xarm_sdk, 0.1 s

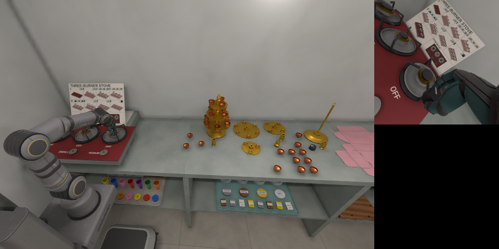R 435 -23 1040, 0 0 -100, 96 29 0, 29, tips 13 17 104, 18 59 105, 4 59 105. Base. Camera -296 -562 1678, 78 9 -61, 8 -100 -4
arm.set_servo_cartesian([434.6, -23.4, 1040.4, -179.8, 0.1, 106.6])
arm.set_gripper_position(304)
arm.move_thumb(13.0, 17.5, 104.2)
arm.move_index(18.4, 58.9, 105.3)
arm.move_middle(3.8, 59.0, 105.0)
base.move(0.0, 0.0, 0.0)

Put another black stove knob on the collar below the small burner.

arm.set_servo_cartesian([419.2, 20.9, 1040.4, -179.6, -0.2, 96.1])
arm.set_gripper_position(146)
arm.move_thumb(14.1, 35.2, 99.6)
arm.move_index(17.6, 48.1, 102.3)
arm.move_middle(4.1, 52.9, 103.0)
